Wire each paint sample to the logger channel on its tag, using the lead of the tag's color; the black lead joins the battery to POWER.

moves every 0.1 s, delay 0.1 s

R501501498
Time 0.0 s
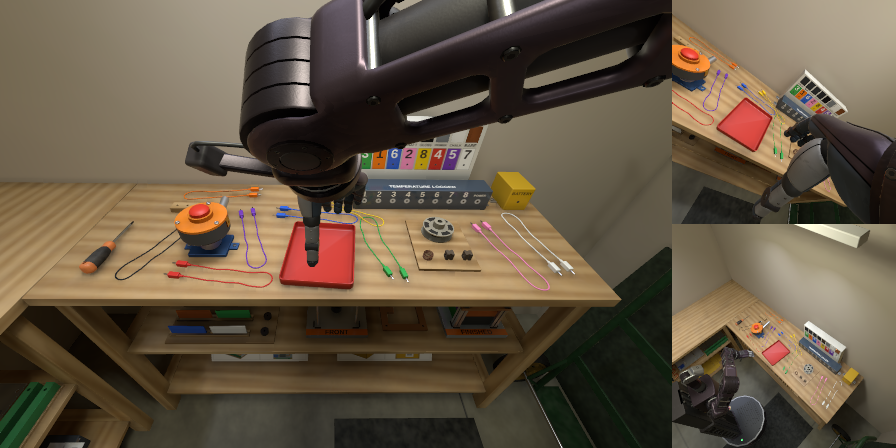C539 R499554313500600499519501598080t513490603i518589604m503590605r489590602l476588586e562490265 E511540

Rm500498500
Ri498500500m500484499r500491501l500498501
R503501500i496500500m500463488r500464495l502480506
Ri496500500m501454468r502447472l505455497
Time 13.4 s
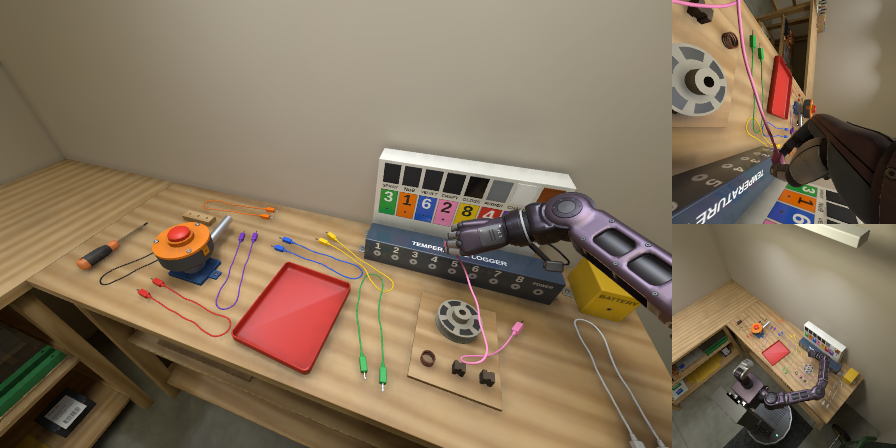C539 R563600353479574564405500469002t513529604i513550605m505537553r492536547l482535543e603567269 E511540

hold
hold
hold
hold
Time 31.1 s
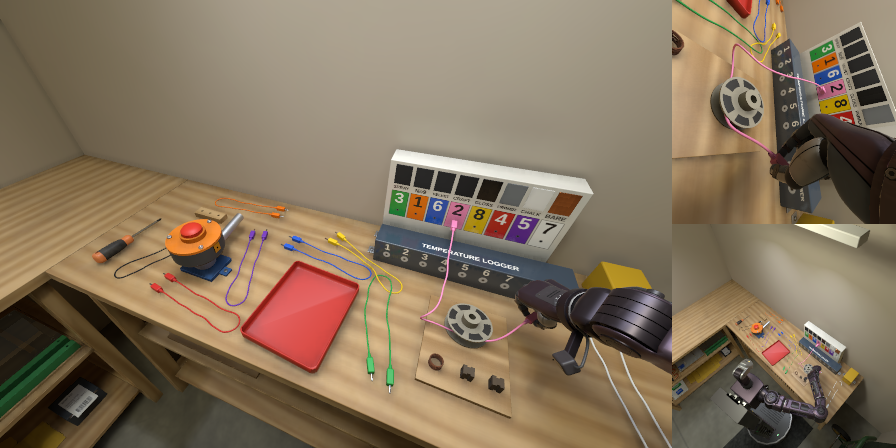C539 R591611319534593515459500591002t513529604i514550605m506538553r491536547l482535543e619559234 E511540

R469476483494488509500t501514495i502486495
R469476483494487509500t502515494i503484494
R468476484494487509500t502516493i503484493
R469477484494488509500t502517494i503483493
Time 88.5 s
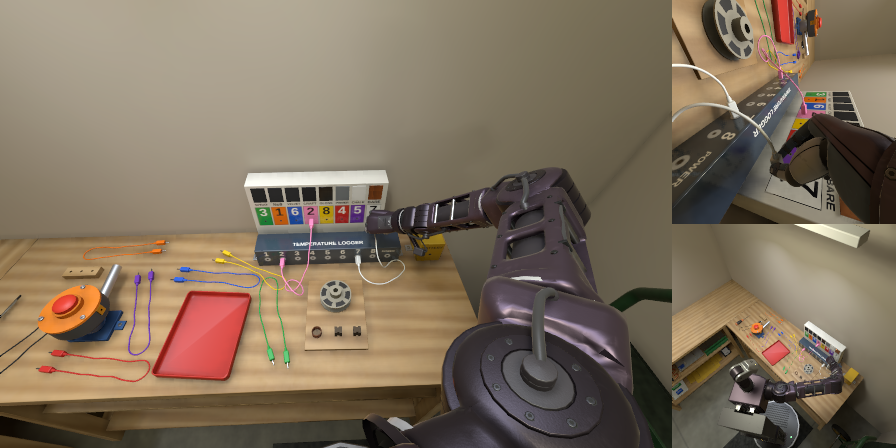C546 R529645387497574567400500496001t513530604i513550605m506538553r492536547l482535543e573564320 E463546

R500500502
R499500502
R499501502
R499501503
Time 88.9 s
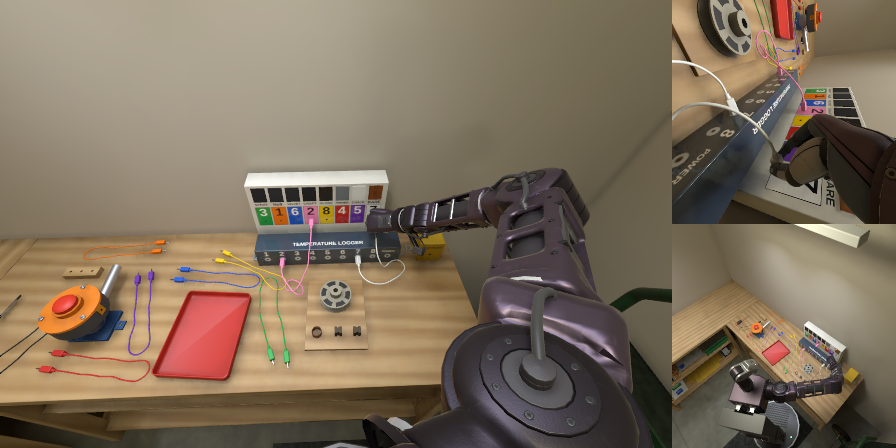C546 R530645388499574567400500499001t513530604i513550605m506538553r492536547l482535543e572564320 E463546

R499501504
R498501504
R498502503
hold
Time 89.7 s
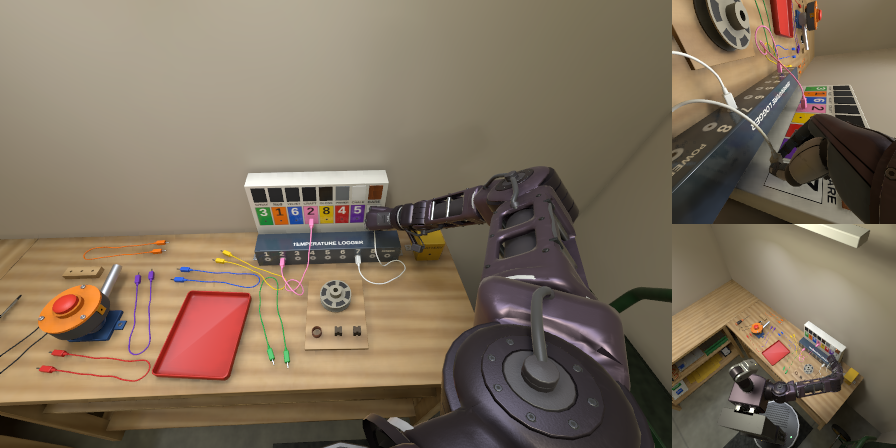C546 R530645391499574567400499499001t514530604i513550605m506538553r492536547l482535543e570564321 E463546

hold
hold
R500500504t502522490i504479490
R500499507t503532482i506470482
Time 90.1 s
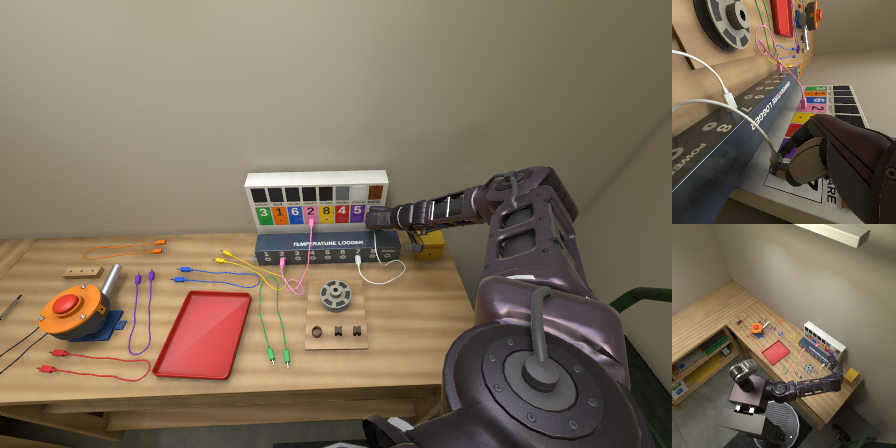C546 R530645391499574567400500499001t514530604i514550605m506538553r492536547l482535543e570564322 E463546

R500500507t504533481i507469481
R500500507i507468481
R500501506t503532482
hold
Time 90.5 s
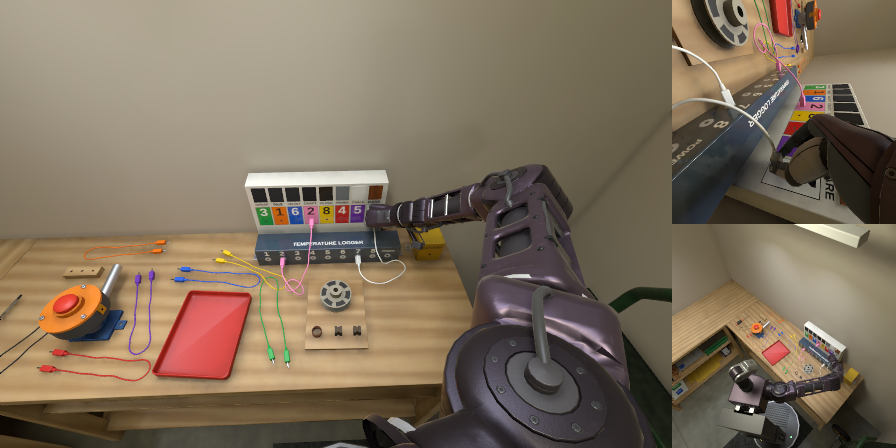C546 R530645393499575567400499498000t515531604i513550605m506538553r492536547l482535543e568564323 E463546

hold
R500502503
R500501501
R500502500
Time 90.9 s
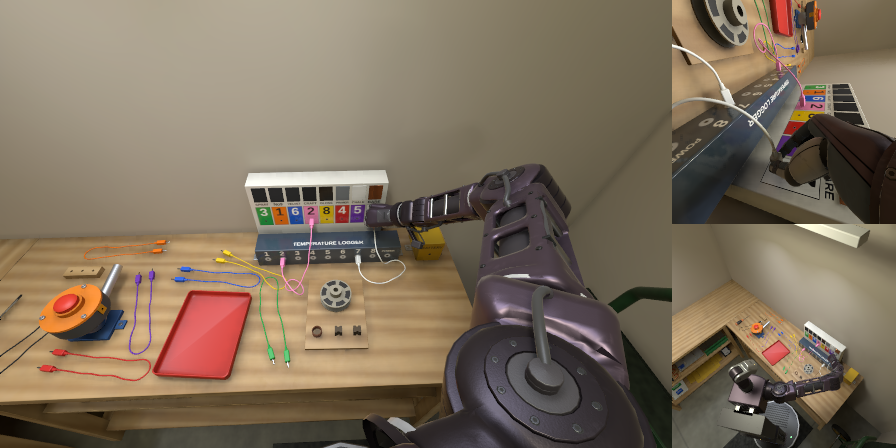C546 R530645393498575567400499498000t515531604i514550605m506538553r492536547l482535543e568564323 E463546

R500502500
hold
R500501500
hold
hold
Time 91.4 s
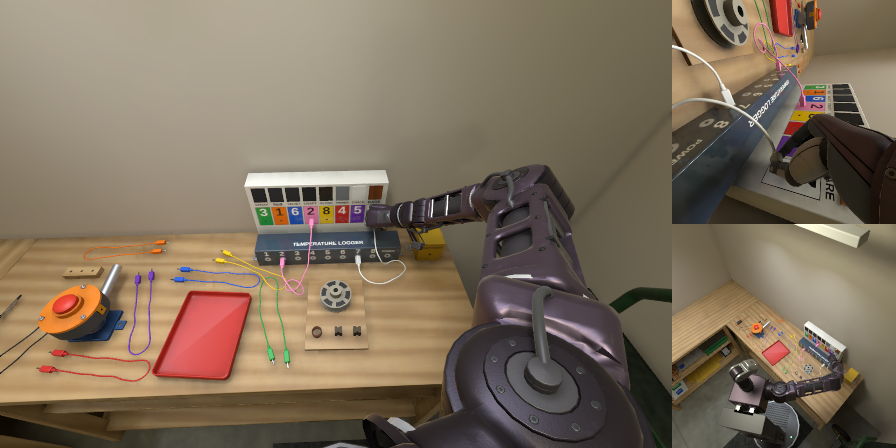C546 R530645392499574567400499499000t515531604i513550605m506538553r492536547l482535543e569564322 E463546

R500501499t500517493i503482492
Rt501500500i500499500
Rt500498500i500502500
R500501498t500496500i500504500
R499502495
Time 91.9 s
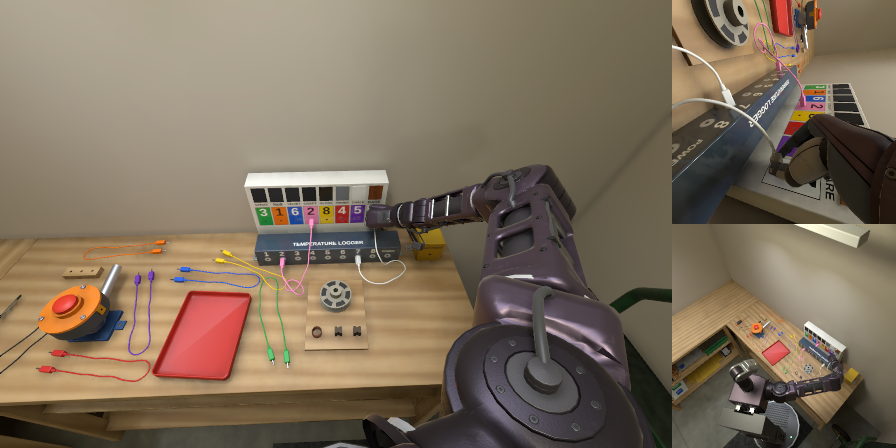C546 R530645392499574567400499499003t514529604i513552606m506538553r492536547l482535543e569564322 E463546

R499503492
R499503491t500498500i500499500m500500502r500500501l500500501
R499503491t499498500i500499500m500499505r500497503l500498504
R499502493i499500500m500499504r500498505l500499503
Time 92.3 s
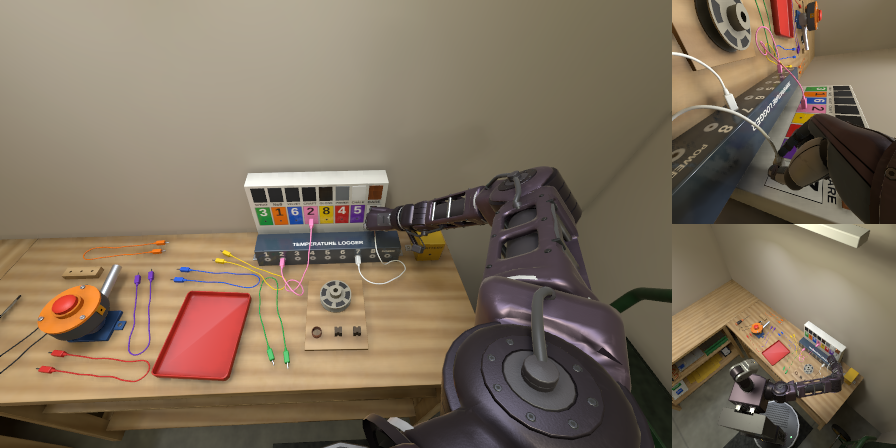C546 R530645390499574567400500499007t514526604i513554605m506538553r492536547l482535543e571564321 E463546

Ri500501500m500498504r500499503l501498504
Rm500499504r500500502l501499503
Rm500499503r500500502
hold
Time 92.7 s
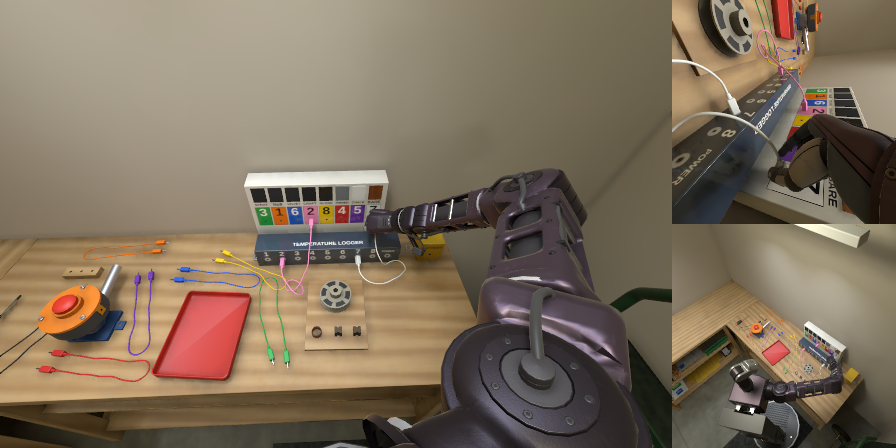C546 R530646388499574567400500499008t513524604i513555605m506536559r492534552l482533548e572564320 E463546

Rt499504500i500495500m500501502r500500503l500500502
hold
Ri500495500l500500501
Rt500504500i500495500
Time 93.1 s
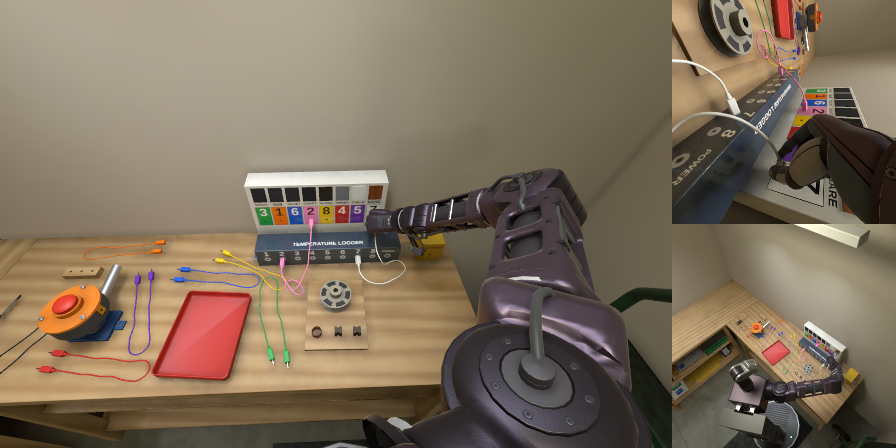C546 R530646388499574567400500499003t513528604i513551605m506537562r492533555l482533550e572564320 E463546

Ri500495500
Rt500504500i500500499
Rt500500499i500497499
Rt500505498i501492497l500500499
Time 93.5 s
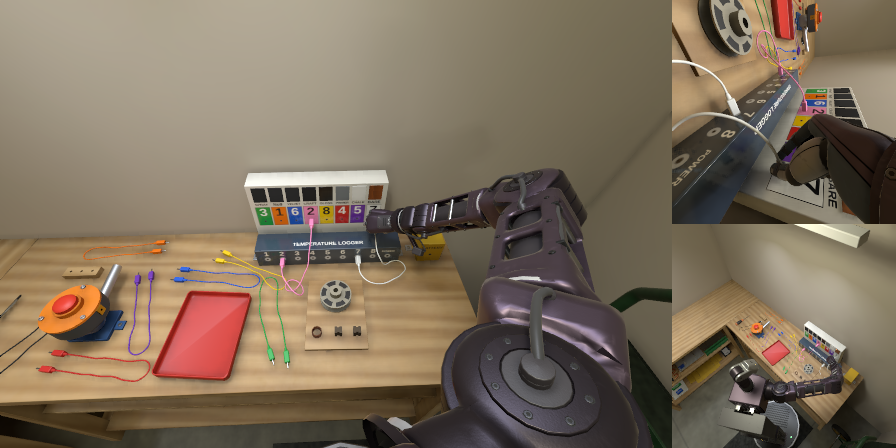C546 R530646388499574567400500499000t513530605i513548605m506537562r492533555l482533550e572564320 E463546

Rt501507497i502490497m500500497r500500498l500500498
Rt501507498l501500498
Rr500500497l501500498
Rm500500497l501500498
Rr500500498l500500498
Rm500500497r500500498l500500498
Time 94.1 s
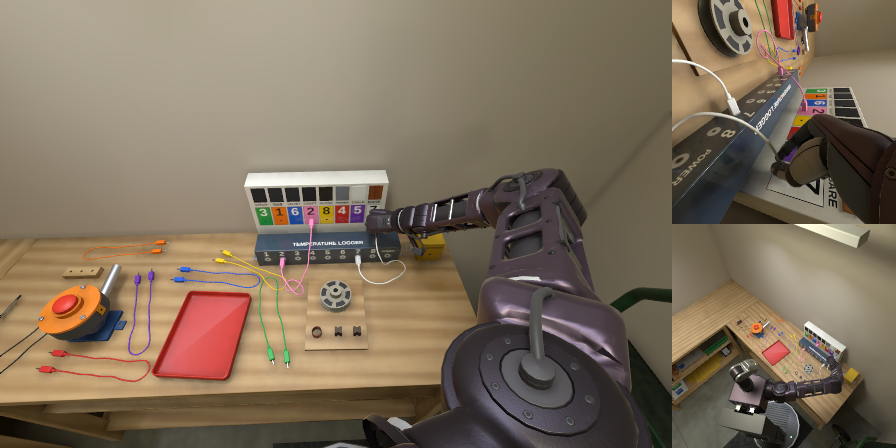C546 R530646388499574567400499499000t513531604i514546605m506537558r492533552l483533547e572564320 E463546

hold
Rm500500498r500500498l500501498
R499501502
R499500506
R499499510t501507498i501492497m500501498r500501499l500501499
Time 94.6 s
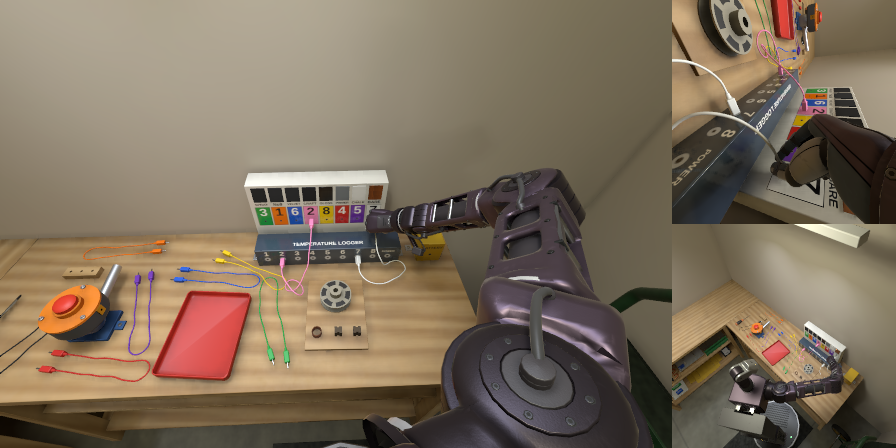C546 R530646389499575567400499499000t513531604i515545605m506537555r492533549l482534544e572564320 E463546

R500500513t500509497i501490496
R500501513t500511496i501489495l500501499
Rt500513496i501487495r499501499
Rt500515495i501486494
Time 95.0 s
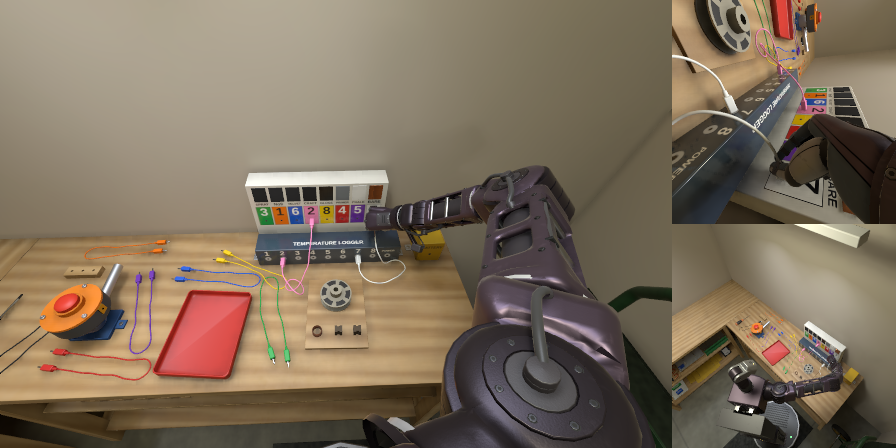C546 R530646391498575566400499498000t514531604i515544604m506538553r492534548l482535543e569564323 E463546

Rt500516494i502484493
R500501509r500501499
Rt498515494
Rt499515494r500501499
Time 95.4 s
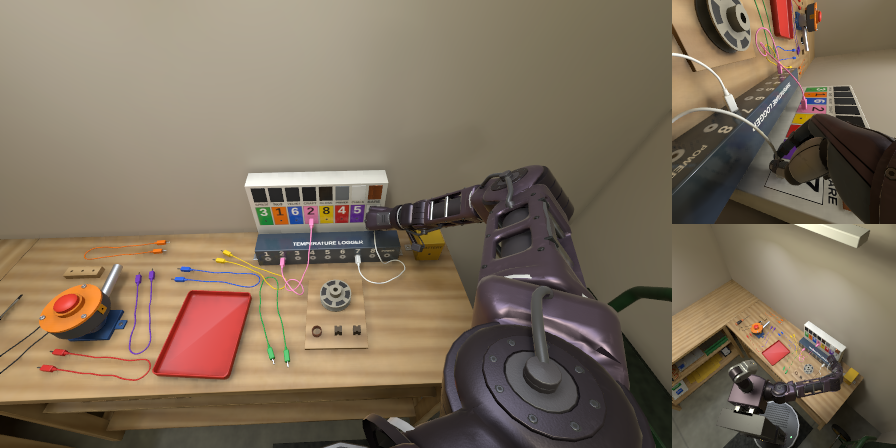C546 R529646392498575566400500498000t516532604i516545605m506538553r491535547l482535543e569564323 E463546

hold
R499499512
R499499515
hold
hold
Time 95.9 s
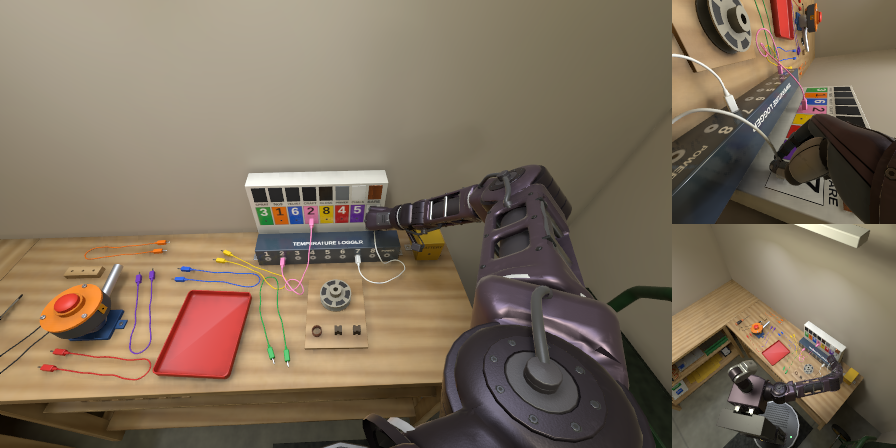C545 R529646392498575566400500498000t516532604i516545605m506538553r491536547l482535543e568565324 E463546

R500500509
R500501503
R500501501
R500501500
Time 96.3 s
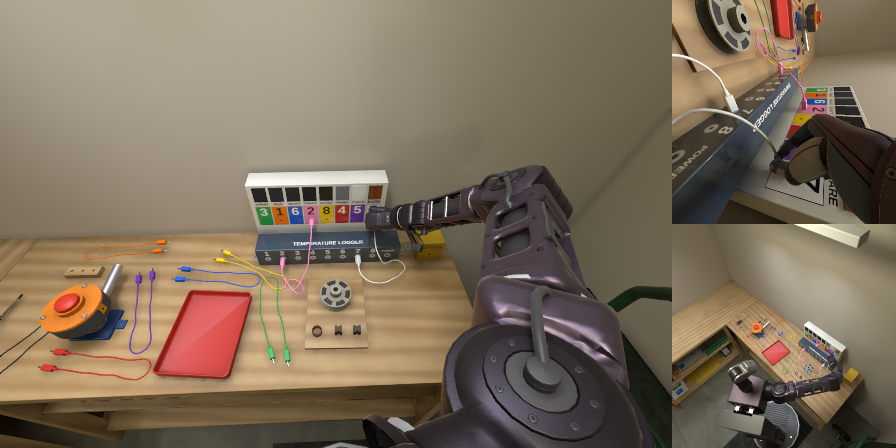C546 R530646391499575566400500498000t515532604i515545605m506538553r491536547l482535543e569564323 E463546

hold
hold
hold
Rt500509496i501489495m500499502r500500501l500500501
Rt499498500i499502499m500500505r500498505l501498504
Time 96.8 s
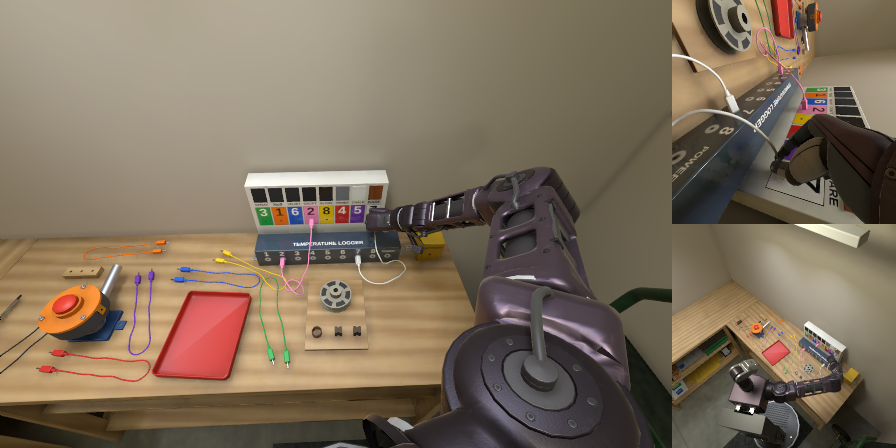C546 R530646390499575567400500499000t514532604i514545605m506538553r491536547l482535543e570564321 E463546

R500500501t499490501i499511500m500499508l500499504
Rt499489501i499512500r500499506
Rt499490501i498513501l500500501
Rt500496500i499506500m499500502r500500503l500500501
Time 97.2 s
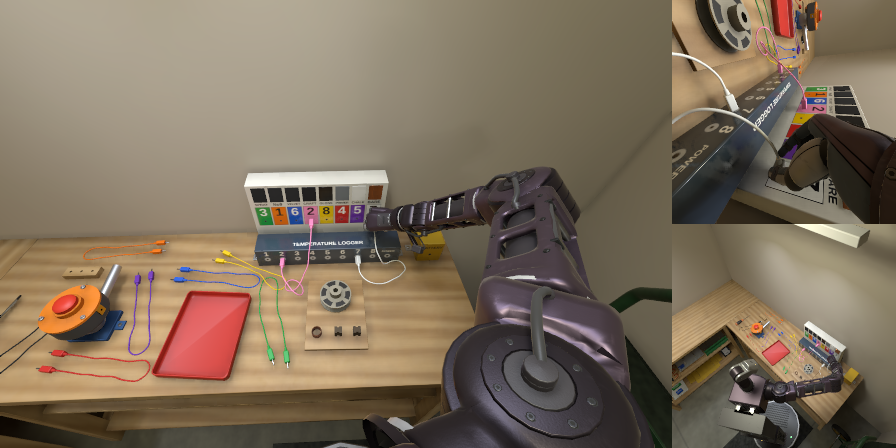C546 R530646390499574567400499499010t513523604i513555605m506537561r492534553l482534547e570564321 E463546

Ri500501500l500500501
Rt500501500i500498500l500500501
Rl500500501
R499499497
R500492490
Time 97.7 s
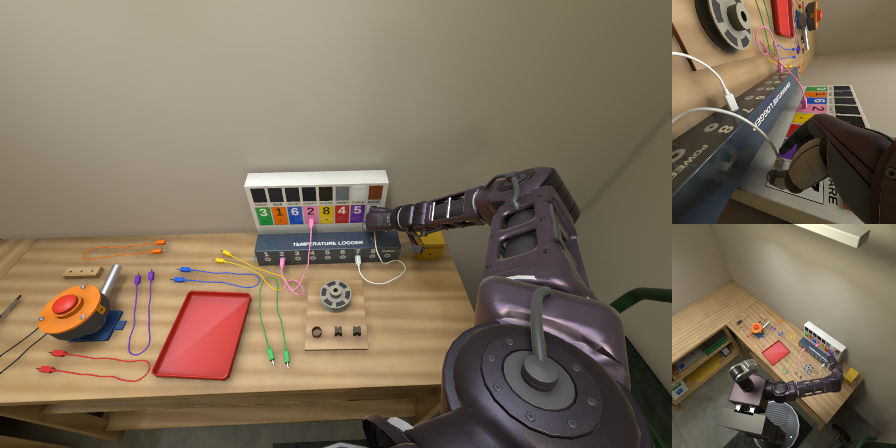C546 R530646390499574567400499499013t513521605i513558605m505536562r492534555l481534548e570564321 E463546

R500485482
R500484470l501499501
R500487463
R500492463
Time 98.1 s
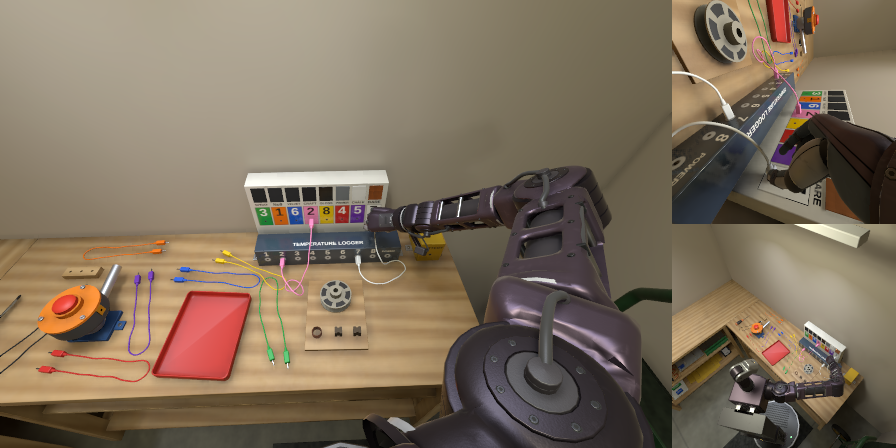C546 R530641383499574567400500499012t513522605i513557605m505536562r492534555l482534549e578561316 E463546

R500496467
R498498469
R497498470
R499498470
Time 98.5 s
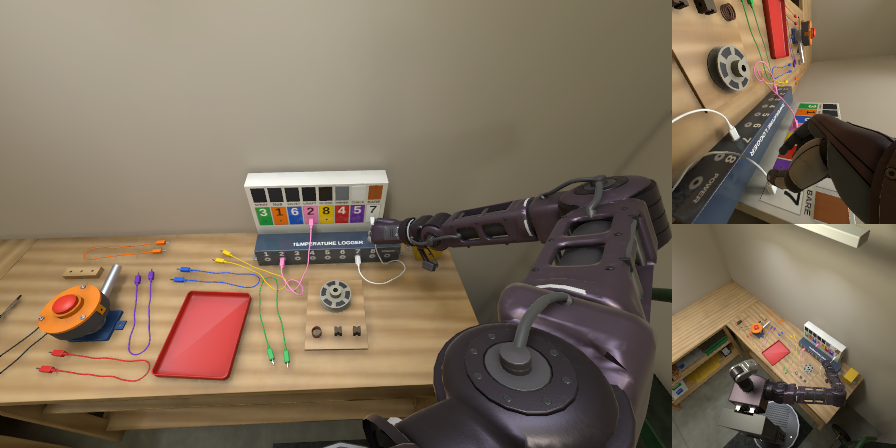C546 R531638370499574567400499499012t513522605i513557605m505536562r492534555l482533550e587558309 E463546

R500499476
R500500487
hold
hold
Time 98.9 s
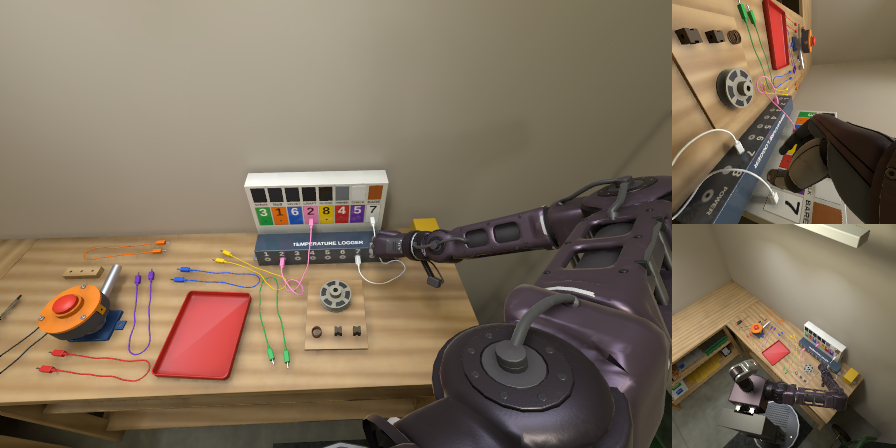C546 R531637361499574567400499499012t513522605i513557605m505536562r492534555l482533550e590556305 E463546

hold
hold
R498500500
R498499500
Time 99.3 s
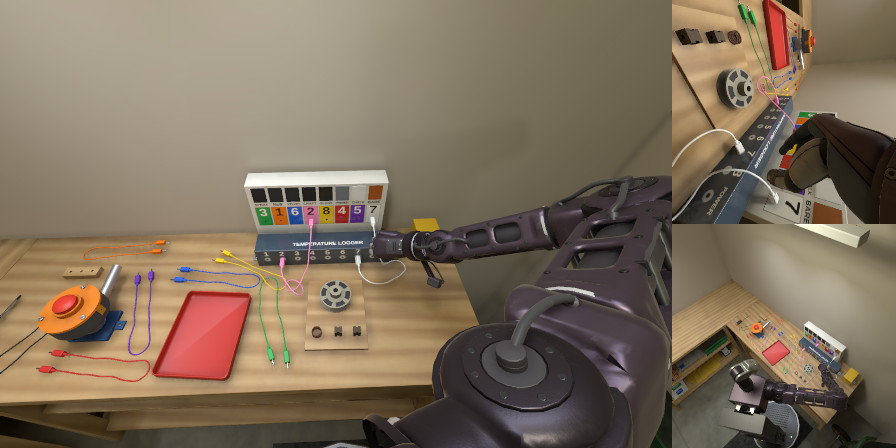C546 R531637361499574567400499499012t513522605i513557605m505536562r492534555l482533550e590556305 E463546

hold
hold
hold
R499503500
R499508500e501506499
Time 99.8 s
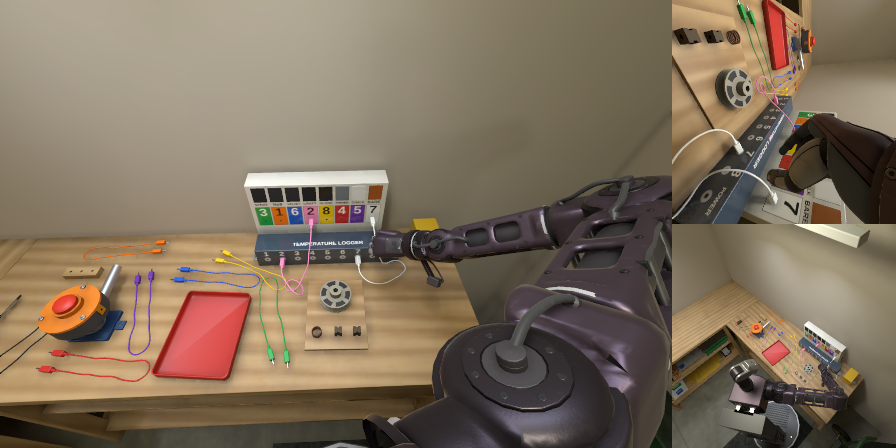C546 R531637361499574567400499499012t513522605i513557605m505536562r492534555l482533550e590556305 E463546

R499516499e502514498
R499524499e501521499
R500529500e499523501
R499526500e500522500
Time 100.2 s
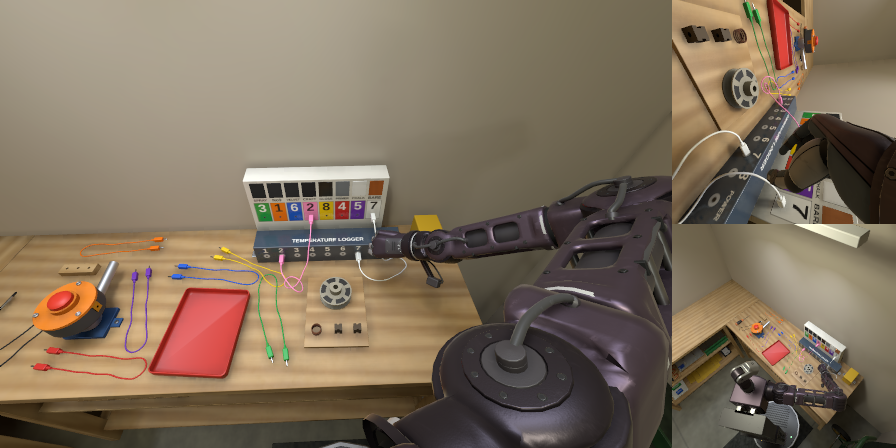C546 R531637361499574567400499499012t513522605i513557605m505536562r492534555l482533550e590556306 E463546

R499524499e501521499
R499521499e502520498
R499522499e502520498
R499520500e502519497
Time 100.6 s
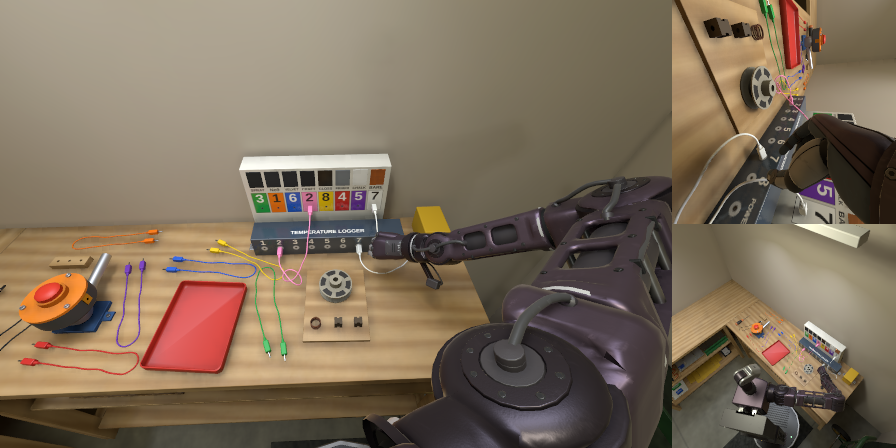C546 R531638361499574567400499499012t513522605i513557605m505536562r492534555l482533550e590557306 E463546

R499515500e504517496
hold
R499502499
hold
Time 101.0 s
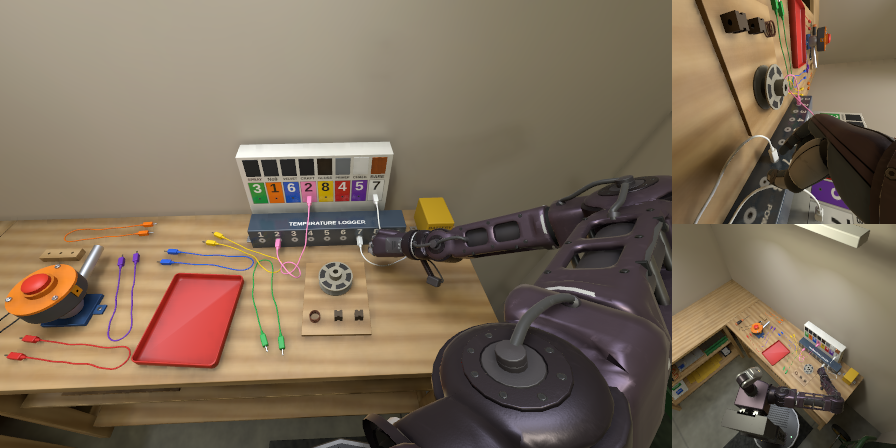C546 R531636361499574567400499499012t513522605i513557605m505536562r492534555l482533550e590556305 E463546

hold
hold
R495499496497500499500
R490497493495499499500
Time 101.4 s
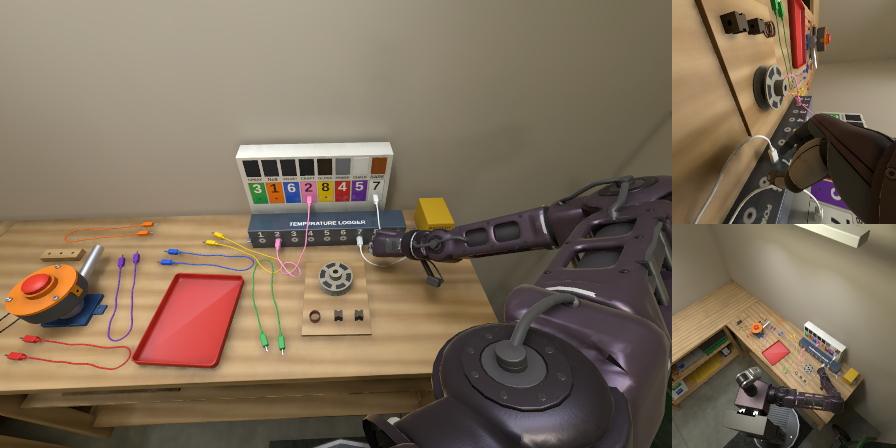C546 R531637361499574567400499499012t513522605i513557605m505536562r492534555l482533550e590556305 E463546

R486496491494499500500
R485496490493499500500
R486497491493499500500
R487498491493498500500
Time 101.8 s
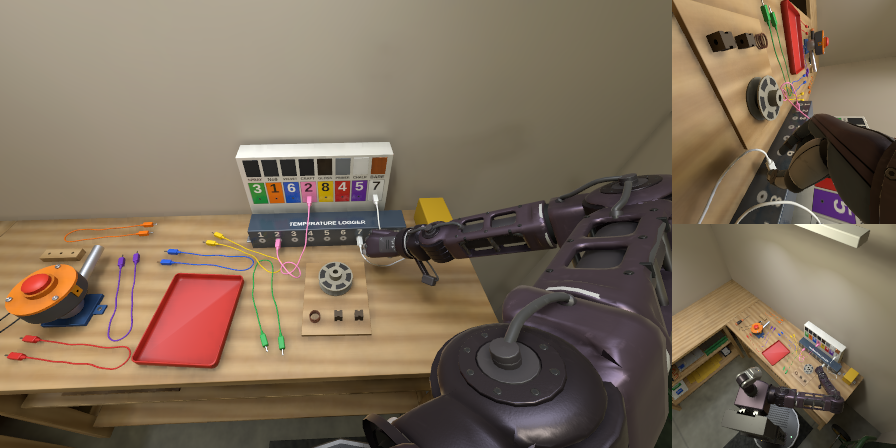C546 R526635358499580560400500498012t513522605i513557605m505536562r492534555l482533550e590555306 E463546

R488499491493498500500
R488500490492499499500
R487500490492499499500
R486500489493498500500
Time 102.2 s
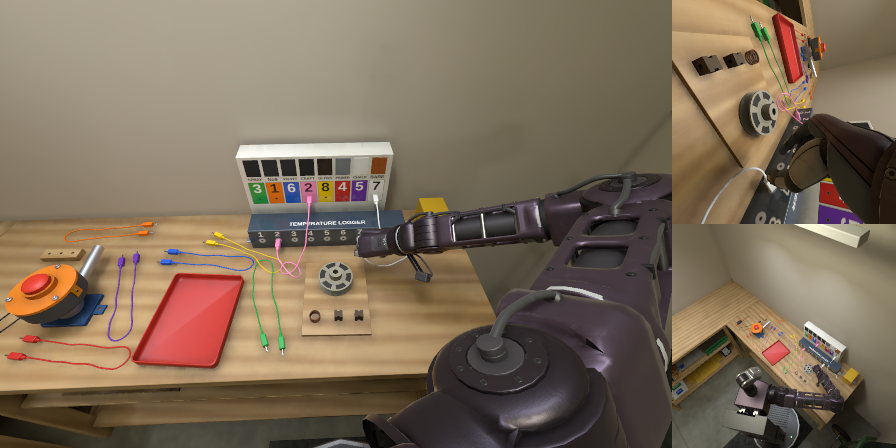C546 R521634355498586552400500496012t513522605i513557605m505536562r492534555l482533550e589556306 E463546

R486499490493498500500
R482499488490498499500
R471500481482498498500
R461501474475496498500
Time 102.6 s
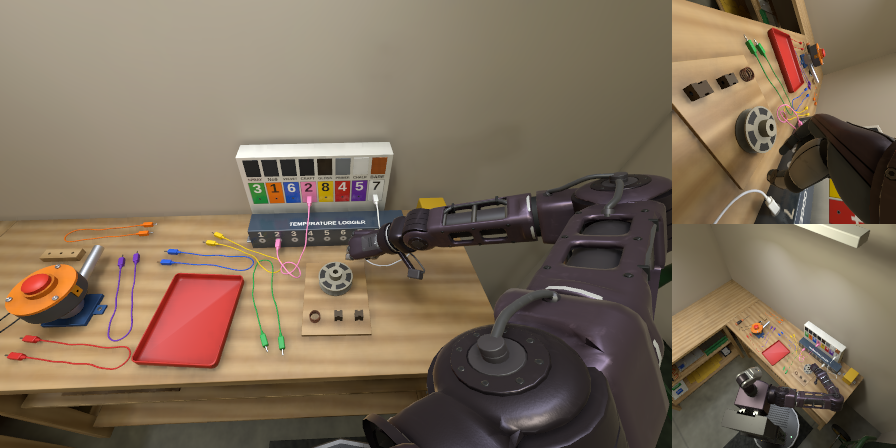C546 R515633350497591541400500494012t513522605i513557605m505536562r492534555l482533550e587557308 E463546

R457500471473495498500e476522518
R456500471473495497500
R457501471472496496500
R456501472472496496500
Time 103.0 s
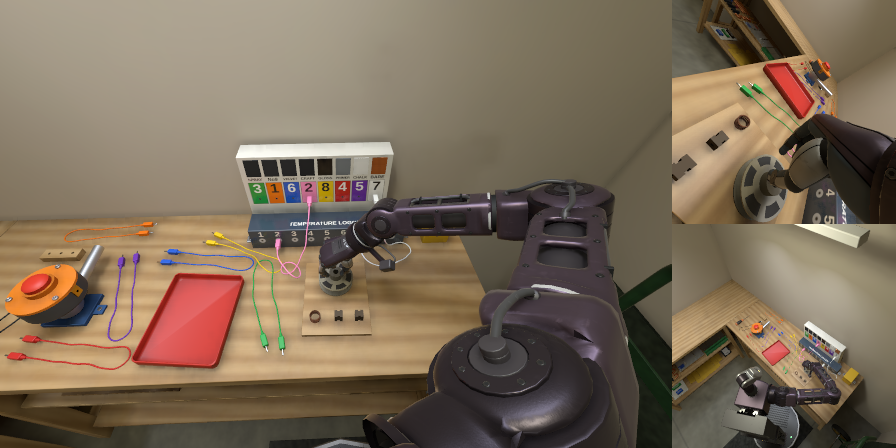C546 R499633338499600506401500487012t513522605i513557605m505536562r492534555l482533550e578566316 E463546

R456504472473495496500
R457510473474495495500
R459520474474496495500
R464527477477497495500
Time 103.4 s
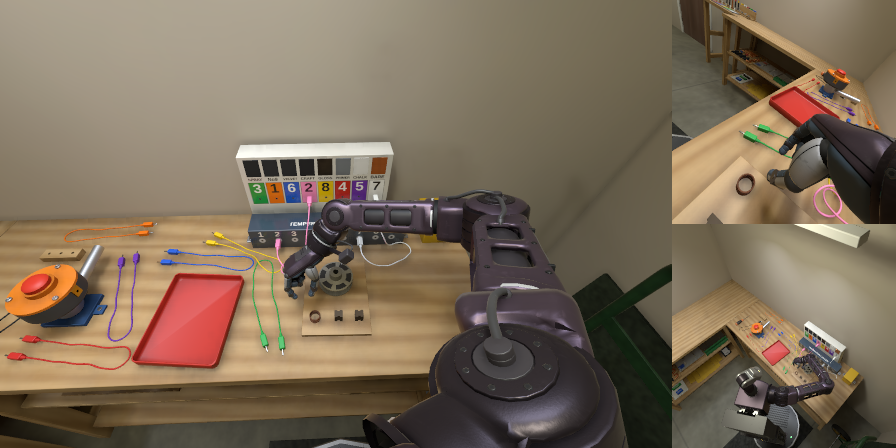C546 R481635326507594467402500480012t513522605i513557605m505536562r492534555l482533550e559578323 E463546

R473529481482497496500
R483524487488498497500
R492513494
R498505498
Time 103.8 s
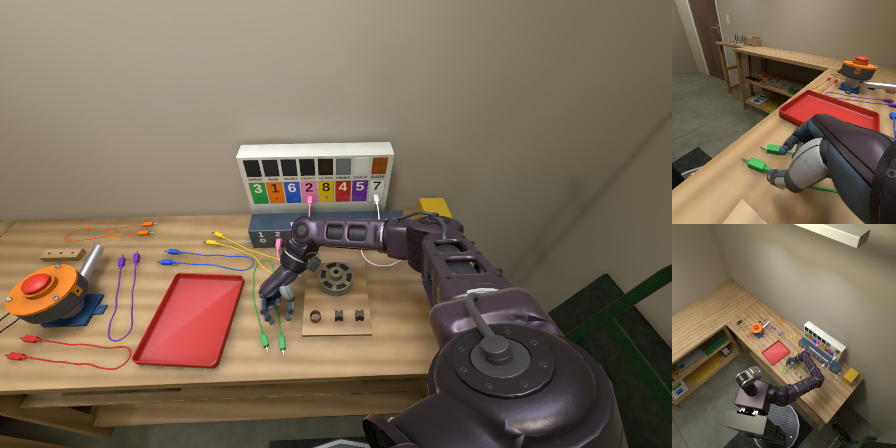C546 R470644317514581443403500476012t513522605i513557605m505536562r492534555l482533550e542589322 E463546

hold
hold
R499501499500500500500
Re500495503
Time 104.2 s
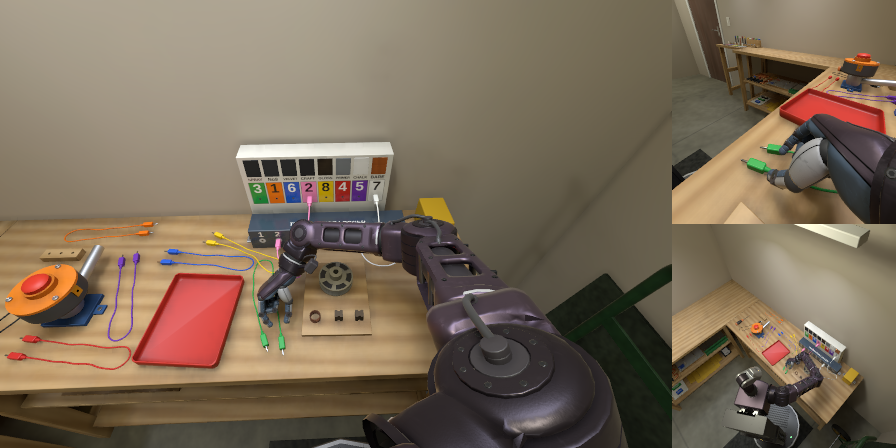C546 R470646317514581443403500476012t513522605i513557605m505536562r492534555l482533550e541590322 E463546

hold
hold
R502506493
R503512487
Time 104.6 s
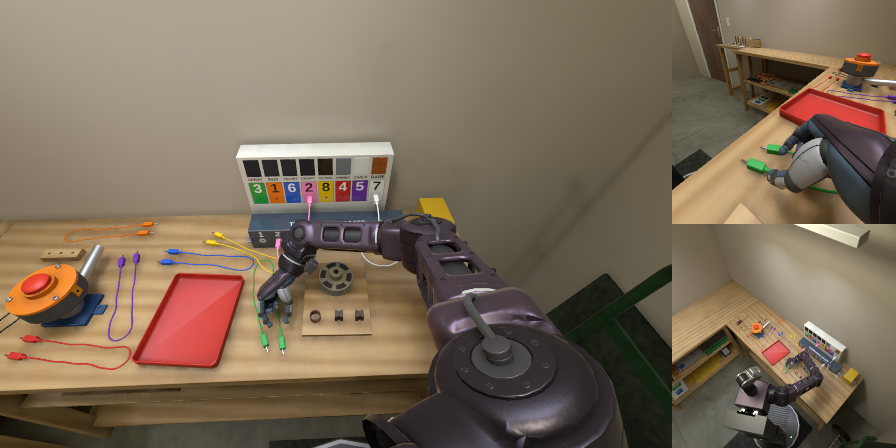C546 R469646317514581443403500476012t513522605i513557605m505536562r492534555l482533550e541589323 E463546

R504515486
R503514488501499500500
R502511489
R501510490500500500500
